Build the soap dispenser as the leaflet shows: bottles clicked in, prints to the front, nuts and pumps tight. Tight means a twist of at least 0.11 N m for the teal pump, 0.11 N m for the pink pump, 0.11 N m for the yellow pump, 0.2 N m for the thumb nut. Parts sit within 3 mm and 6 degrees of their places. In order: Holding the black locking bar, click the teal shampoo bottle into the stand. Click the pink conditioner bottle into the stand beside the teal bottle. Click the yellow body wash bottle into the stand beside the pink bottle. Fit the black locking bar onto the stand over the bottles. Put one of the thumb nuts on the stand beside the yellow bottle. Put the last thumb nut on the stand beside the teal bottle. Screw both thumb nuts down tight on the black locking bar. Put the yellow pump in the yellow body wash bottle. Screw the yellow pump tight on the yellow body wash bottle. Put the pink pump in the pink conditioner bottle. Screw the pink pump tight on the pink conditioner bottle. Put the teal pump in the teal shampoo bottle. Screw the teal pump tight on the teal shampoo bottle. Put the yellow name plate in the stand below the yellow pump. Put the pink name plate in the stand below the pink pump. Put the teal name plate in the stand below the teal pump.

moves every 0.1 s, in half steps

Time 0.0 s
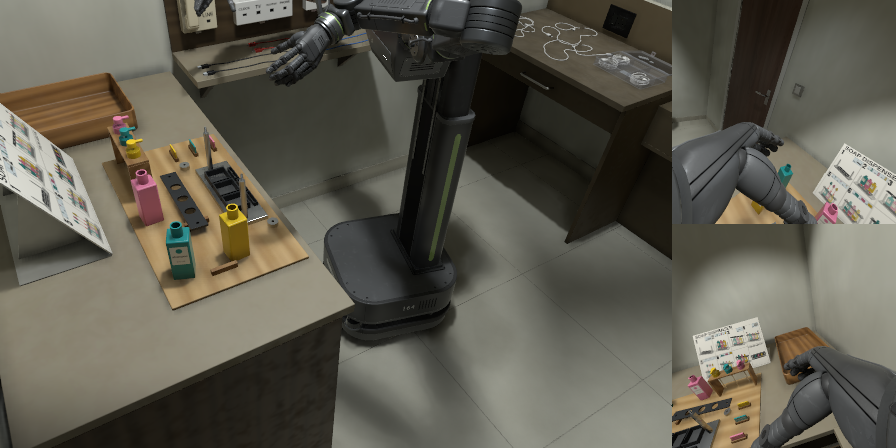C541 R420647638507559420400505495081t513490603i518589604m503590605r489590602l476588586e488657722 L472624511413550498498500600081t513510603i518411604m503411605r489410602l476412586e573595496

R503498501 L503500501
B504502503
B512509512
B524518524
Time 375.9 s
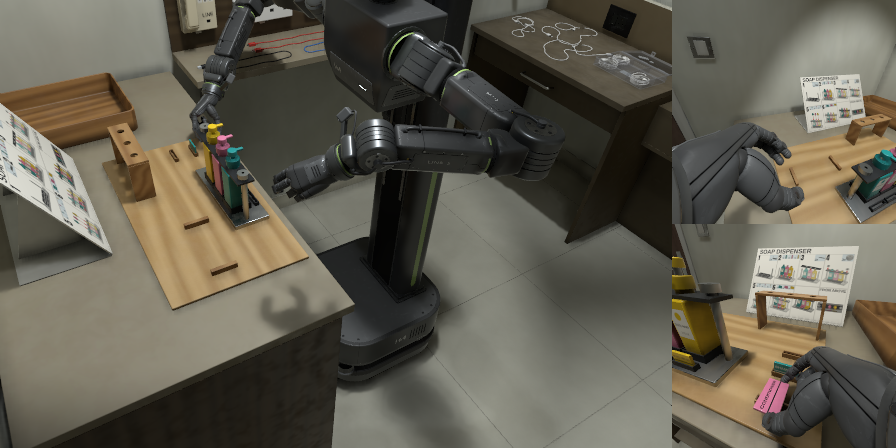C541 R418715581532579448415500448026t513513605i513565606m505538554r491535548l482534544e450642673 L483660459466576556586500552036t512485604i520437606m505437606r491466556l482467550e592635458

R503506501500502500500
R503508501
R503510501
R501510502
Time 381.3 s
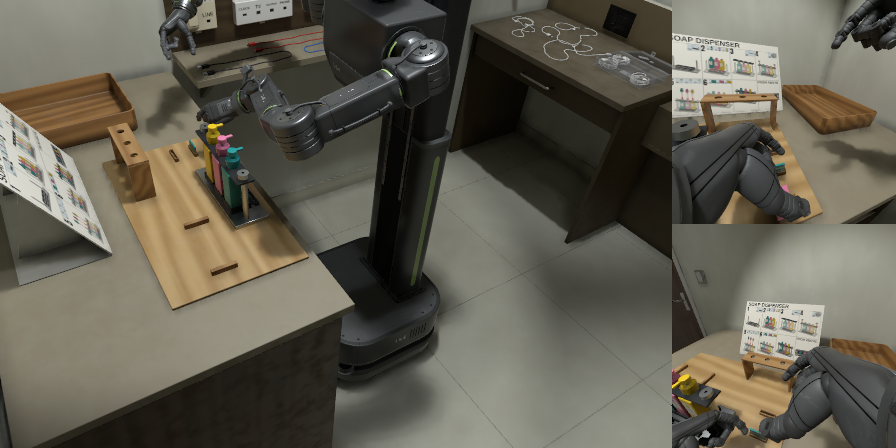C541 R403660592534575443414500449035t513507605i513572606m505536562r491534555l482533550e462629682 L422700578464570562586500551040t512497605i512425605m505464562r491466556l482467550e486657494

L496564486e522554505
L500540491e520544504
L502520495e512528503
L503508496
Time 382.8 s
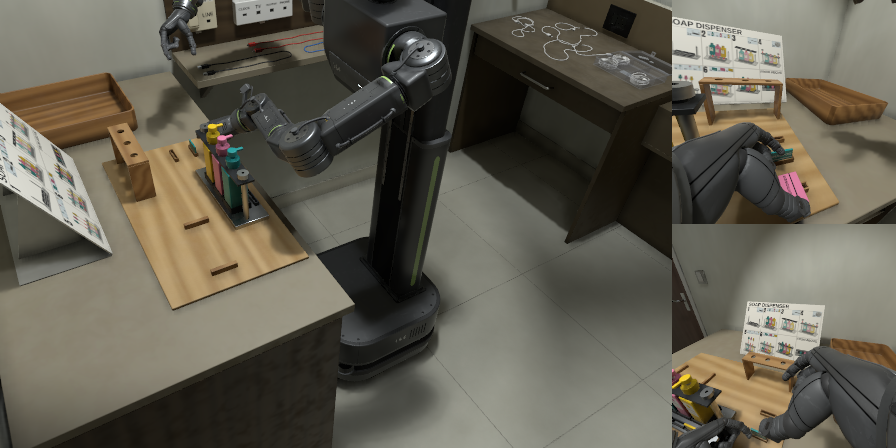C541 R403660592534575443414500449035t513507605i513572606m505536562r491534555l482533550e462629682 L421710576463569562586500552040t512497605i512425605m505464562r491466556l482467550e490665495

L502534499
L502536499
L504536498t500499500i500502500
L504532498500502500500t501490500i501512500m500500498r500500498l501500499
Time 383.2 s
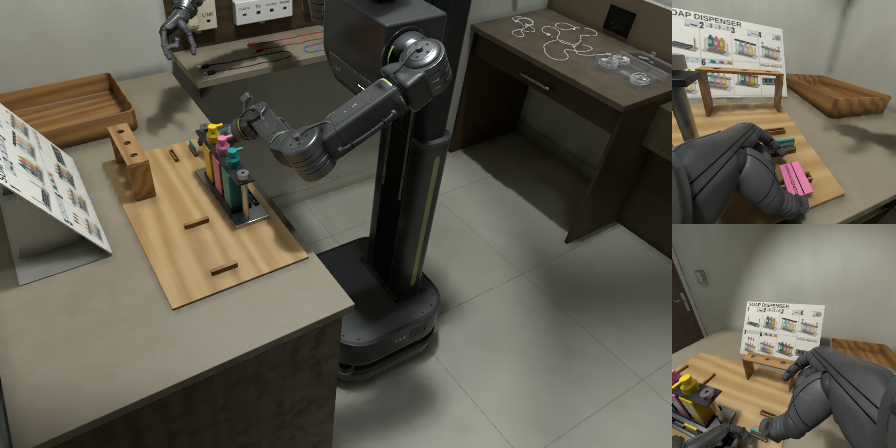C541 R403660592534575443414500449035t513507605i513572606m505536562r491534555l482533550e462629682 L421717576463569562586500552036t512494605i512428605m505464562r491466556l482467550e492669496

L504522500t500501500i500502500m500500499r501500500l501500500
Lt501489499i501511499m500500499r500500499l501500499
Lt500504500i500493500m500500501r500500501l500500501
Li500494500
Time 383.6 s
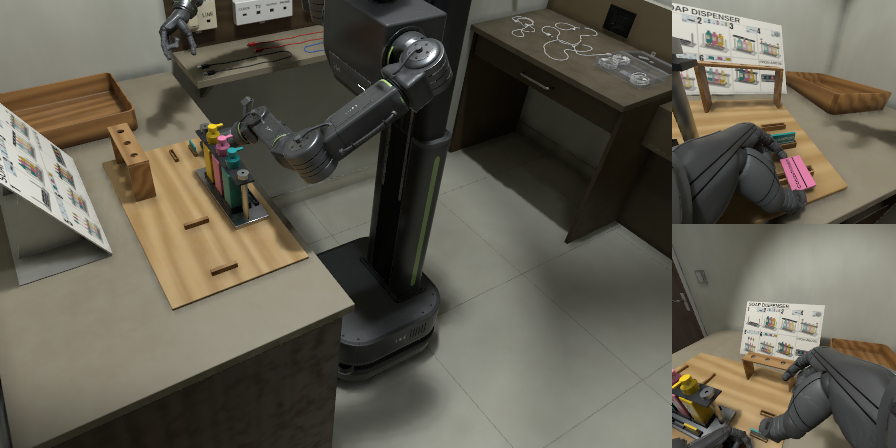C541 R403660592534575443414500449035t513507605i513572606m505536562r491534555l482533550e462629682 L421719576464569562586500551029t513490605i513432606m505464562r492466555l482467550e492671497

Li499492500
L502498499i500497500
Lt500497500i500504500e495494503
L502500499i500504500
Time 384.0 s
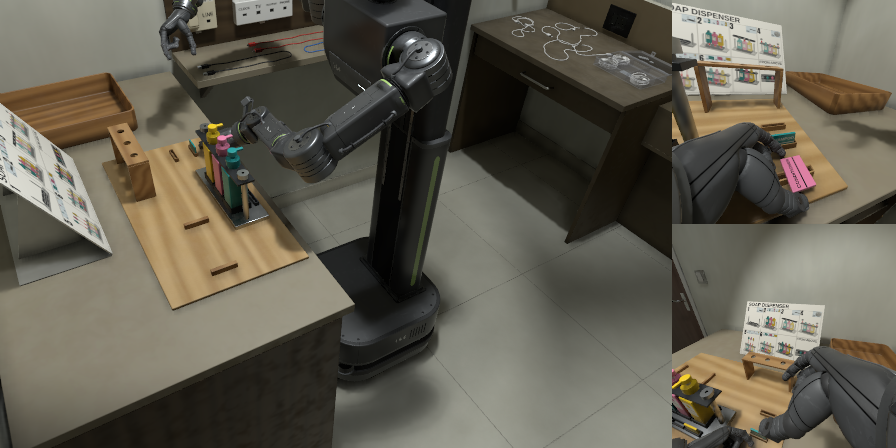C541 R403660592534575443414500449035t513507605i513572606m505536562r491534555l482533550e462629682 L421719576464569562586500551033t513492605i513429606m505463562r492466556l482467550e492671497

Li500504500
L502498499500498500500t500497500i500504500
Lt500497500i500505500
Li500505500
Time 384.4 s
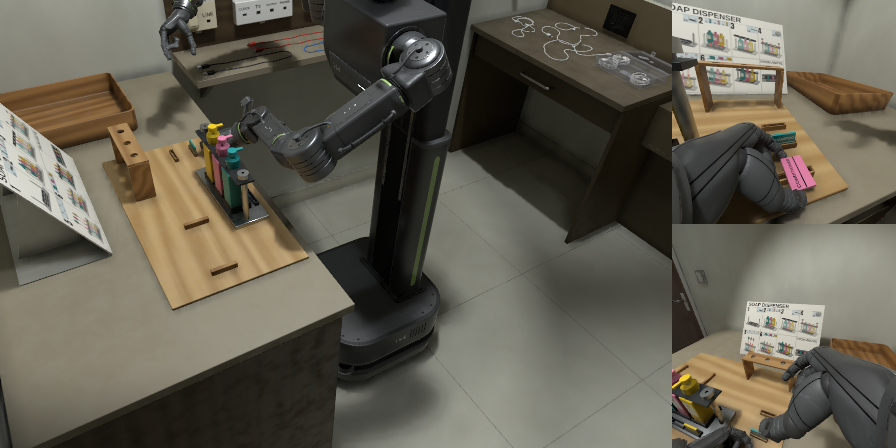C541 R403660592534575443414500449035t513507605i513572606m505536562r491534555l482533550e462629682 L421719576463570562586500552028t513489605i513434606m505463562r492466556l482467550e492670497

L502498499t500496500i500505500
Lt499497499i500503499r500500499l500500499
Lt500492499i501507499m500500498r500500497l500500498
Lm500500497l501500498
Lt501492499i501508499l501500498
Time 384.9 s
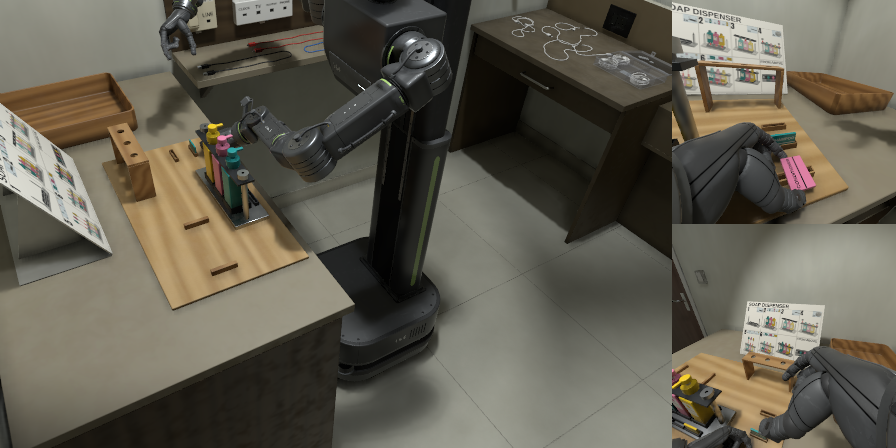C541 R403660592534575443414500449035t513507605i513572606m505536562r491534555l482533550e462629682 L421719576463570562586500552026t513488605i513435605m505463561r492466554l482467549e492670497

Lt501492499m500500497r500500498l501499498
Lm500500497r500500498
Lr500500498l500500498
L502496499
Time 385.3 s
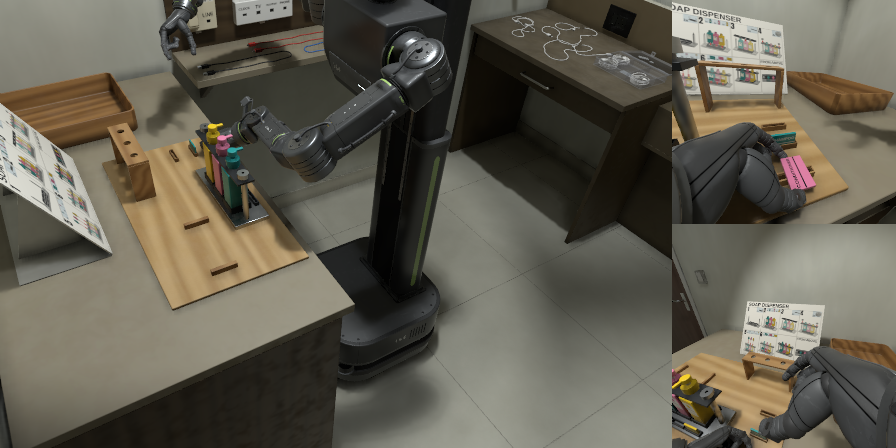C541 R403660592534575443414500449035t513507605i513572606m505536562r491534555l482533550e462629682 L421719576463570562586500552026t513488605i513435605m505463557r492466551l482467546e492670497

L504490500497504499500m500500498r500500498l500500498
L506480499492510497500
L509470500483518492500
L513464499477526489500m500499498r500499499l500499499
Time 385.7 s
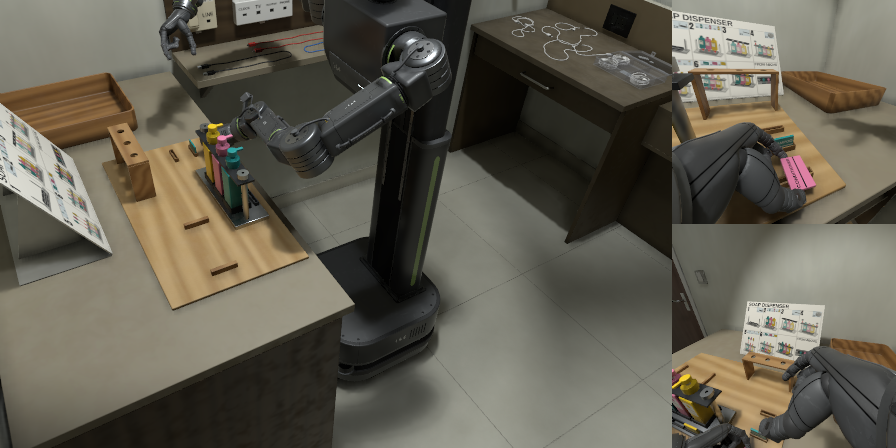C541 R403660592534575443414500449035t513507605i513572606m505536562r491534555l482533550e462629682 L422716576469574560589500546026t513488604i513435605m505463555r492466550l482466545e490667496

L514464498469532486500e463412491
L517470494465538486500e463404495
L519476493460540486500e471422500
L518480492459542488500r500499499e483450501
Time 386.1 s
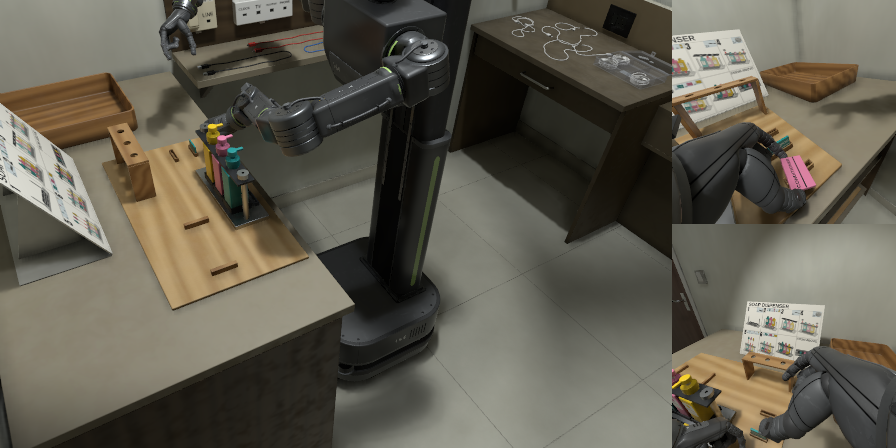C541 R403660592534575443414500449035t513507605i513572606m505536562r491534555l482533550e462629682 L424712575485586549596501528026t513488604i513435605m505462554r492465549l482466544e485653494

L519482493458542491500e490470502
L521484492457544494500e494484505
L522488494456544496500e496494506
L522488494456544501500e497502508
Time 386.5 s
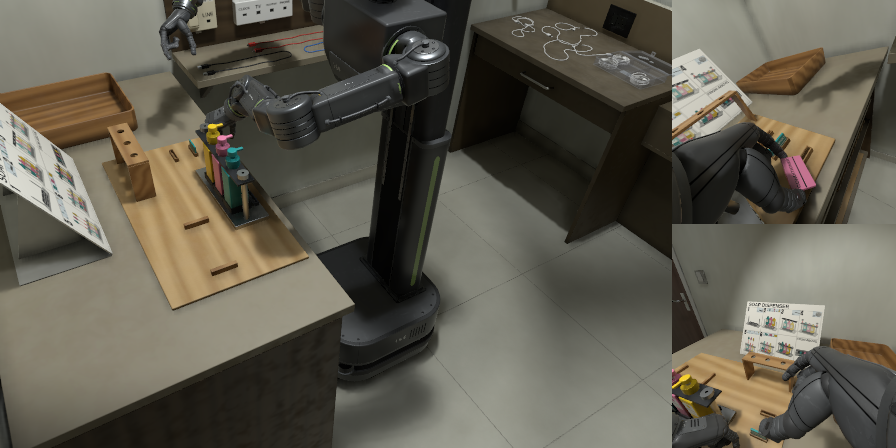C541 R403660592534575443414500449035t513507605i513572606m505536562r491534555l482533550e462629682 L428709573500597524600500499026t513488604i513435605m505462554r492464548l482466544e483649494

L522490494457542502500e497504508
L523488493458542504500e499510507
L523488493458542509500e503518505
L524488491459542511500e504520505
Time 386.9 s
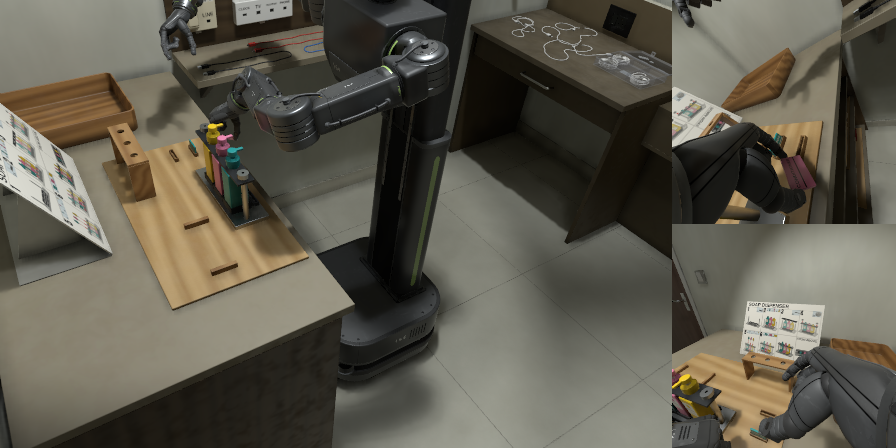C541 R403660592534575443414500449035t513507605i513572606m505536562r491534555l482533550e462629682 L431708571500600502597500477026t513488604i513435605m505462554r492464548l482466544e483650495

L525490488459542512500e507524501
L527492483461542516500e506508493
L530494475460542519500e505490482
L535494466462542522500
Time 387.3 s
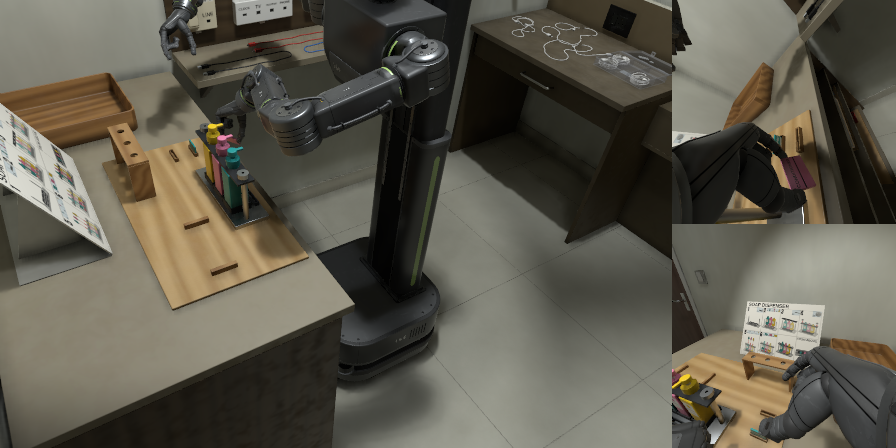C541 R403660592534575443414500449035t513507605i513572606m505536562r491534555l482533550e462629682 L436706567486596477587501450026t513488604i513435605m505462554r492464548l482466544e485652494

L539496451465542523500
L543498440465542525500e523478445
L546500432468542526500e532482436
L546502428469542528500
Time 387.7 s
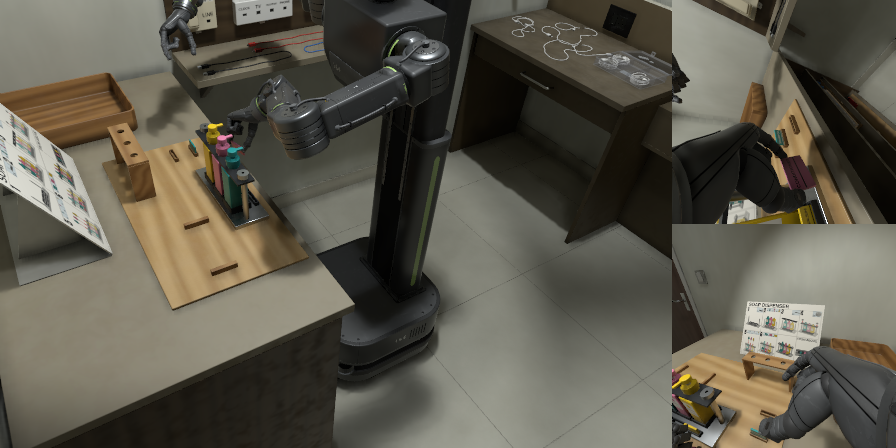C541 R403660592534575443414500449035t513507605i513572606m505536562r491534555l482533550e462629682 L442706556464586465571501430026t513488604i513435605m505462554r492464548l482466544e488648485

L542502425472540529500
L540504424475536527500
L533508420482528522500
L525514417487518515500e562486434
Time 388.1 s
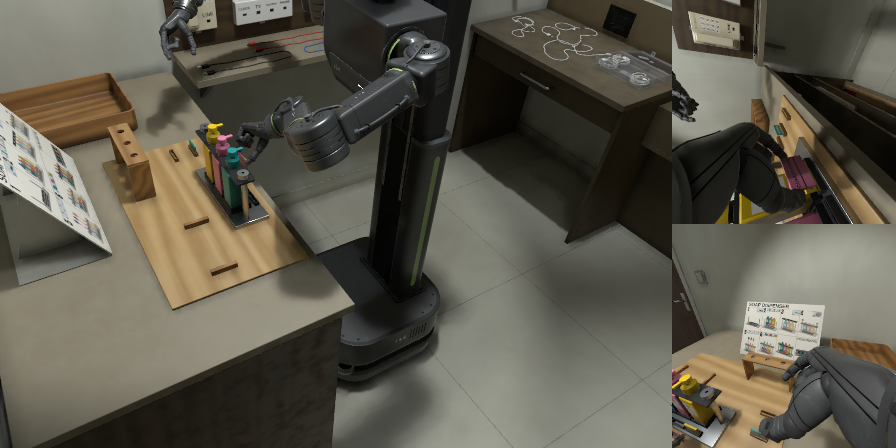C541 R403660592534575443414500449035t513507605i513572606m505536562r491534555l482533550e462629682 L447706545445575463556501417026t513488604i513435605m505462554r492464548l482466544e497645472

L515516420493510508500e558486444
L509516430497504504500e549486455
L505512449
L503508468
